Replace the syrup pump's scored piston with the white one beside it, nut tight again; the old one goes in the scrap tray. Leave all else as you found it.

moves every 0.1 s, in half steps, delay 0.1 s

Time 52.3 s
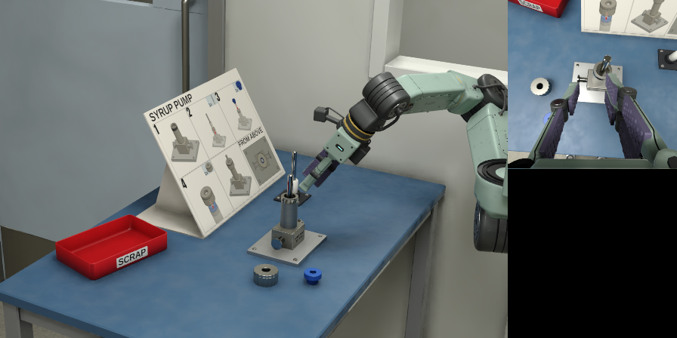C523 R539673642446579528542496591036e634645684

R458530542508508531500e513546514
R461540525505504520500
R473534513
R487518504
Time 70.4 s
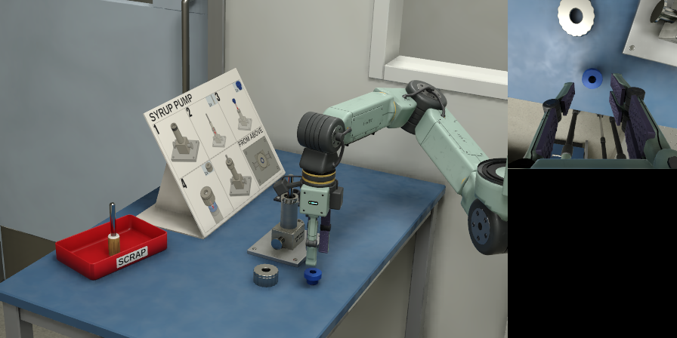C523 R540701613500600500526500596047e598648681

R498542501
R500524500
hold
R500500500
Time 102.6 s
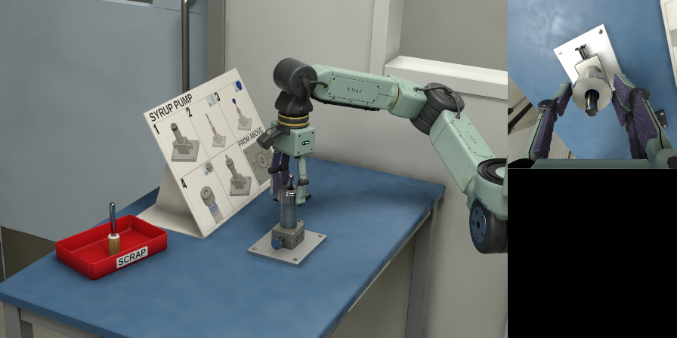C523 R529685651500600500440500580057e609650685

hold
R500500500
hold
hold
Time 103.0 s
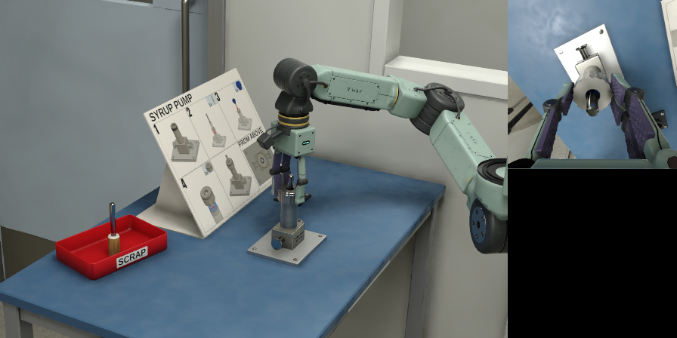C523 R529685651500600500440500580049e609650685

hold
hold
R498500501500542500500
R498500501500584500500
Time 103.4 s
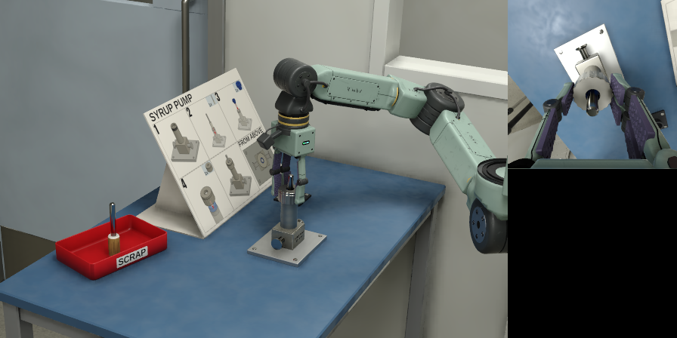C523 R529685651500600500442500582048e609650685

R498500501500604500500
R499500503500606500500
R499500503500606500500
R501500502500606500500e508472489
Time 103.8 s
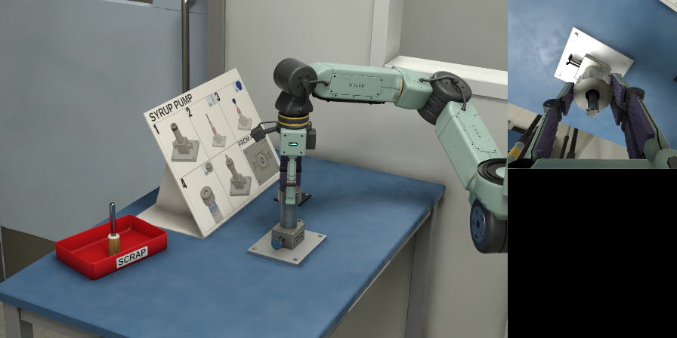C523 R529685651500600500512500599048e612643683

R501500502500604500500e504486494
R501500502500604500500e499498498
R501500502500604500500e499498498
R501500502500606500500e498502501
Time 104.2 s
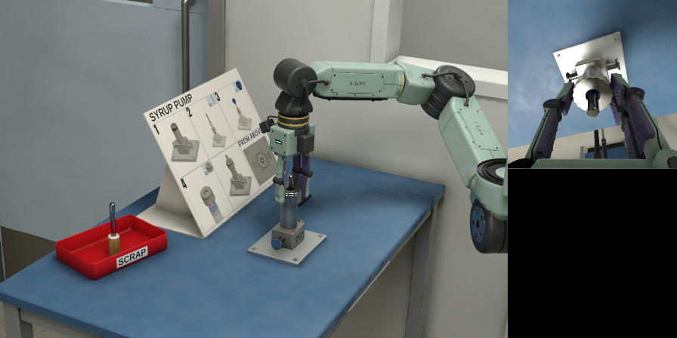C523 R529686651500600500577500564048e613640681

R501500502500606500500e500498500
R501500502500606500500e498502501
R501500502500606500500e500500500
R501500502500598500500
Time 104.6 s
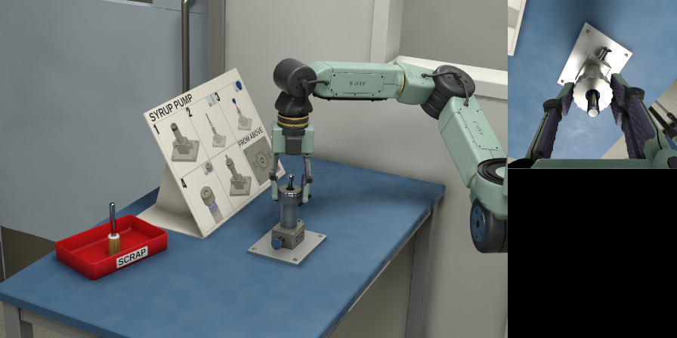C523 R529686651500600500600500494048e613640681

R501500502500564500500
hold
R499500498500506500500
hold
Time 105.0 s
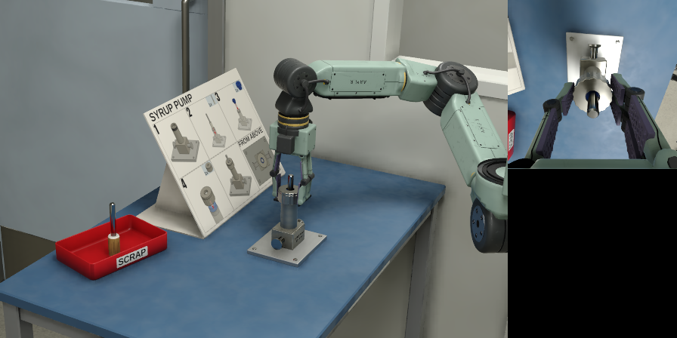C523 R529686651500600500591500458048e614637680

hold
R499500498500526500500e493520508
R499500498500546500500
R498500496498538501500e497508504
hold
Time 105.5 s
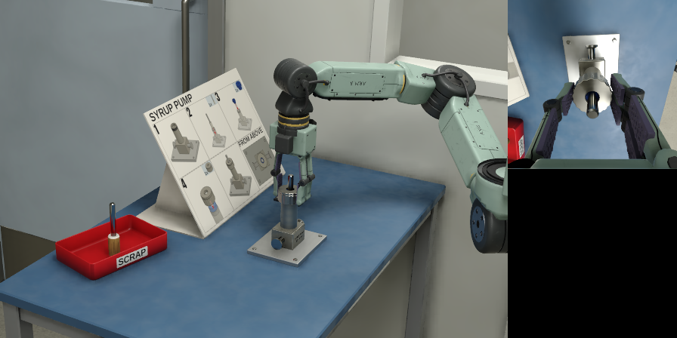C523 R529686651500600501584500445048e613639681

hold
hold
R499500498500506500517
hold
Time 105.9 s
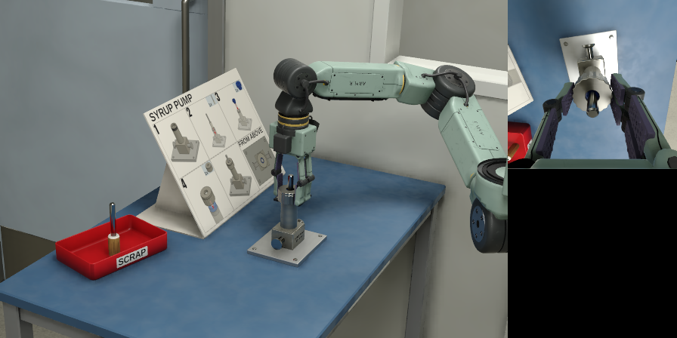C523 R529686651500600500580500440049e613640681

hold
hold
hold
hold
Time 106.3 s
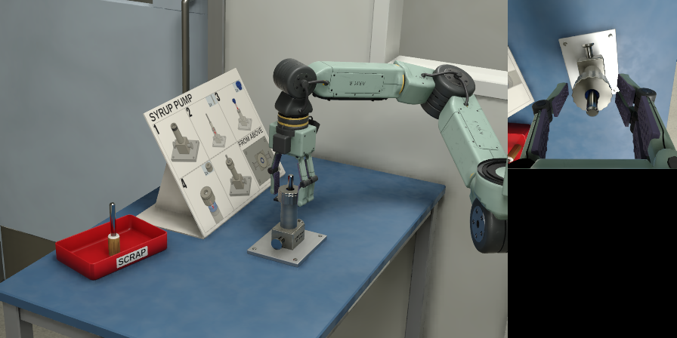C523 R529686651500600500579500438066e613639681

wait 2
R500482500
R500464500
R500454500
R500452500500498500524
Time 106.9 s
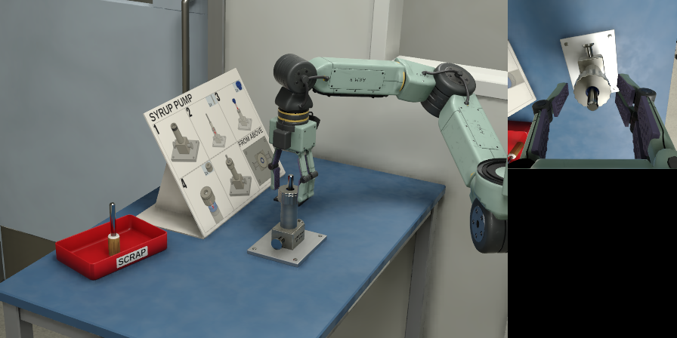C523 R529682651500600500579500438066e613638680

R502452499503492505500
R504452498506484513500
R511454495511480519500
R518460491514476520500
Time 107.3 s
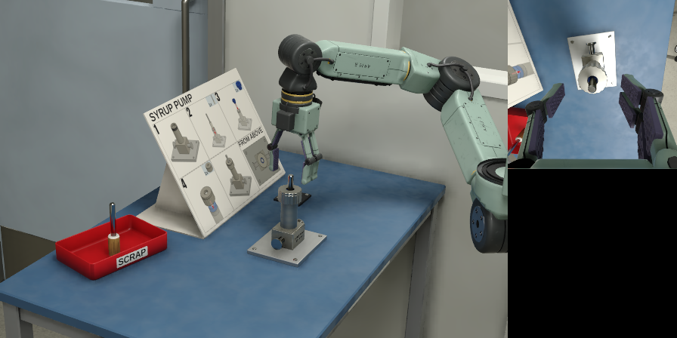C523 R529672651496600502582505443080e615634679

R528468484517474521500
R535476481517474521500
R539484479516476519500e554516510
R540490481518476518500
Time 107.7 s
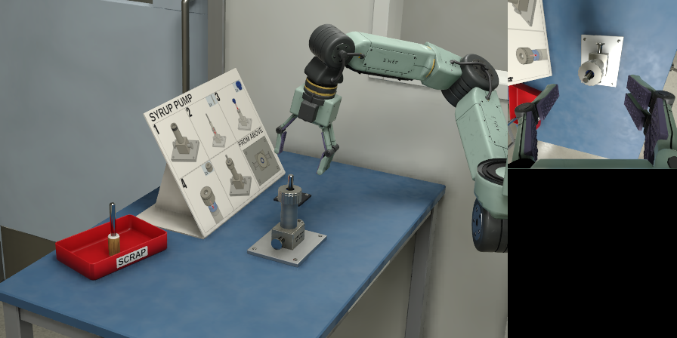C523 R535665648479597511589524460090e625633679

R540492481519476517500
R541492478519476517500
R541490478521476516500
R541492478521478516500
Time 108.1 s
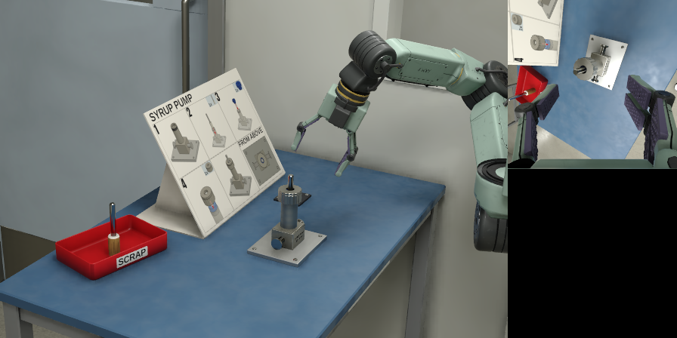C523 R543662644463591519589541480090e636637681

R538492482519482513500
R532494484516486510500
R518496491507492505500
R506498495
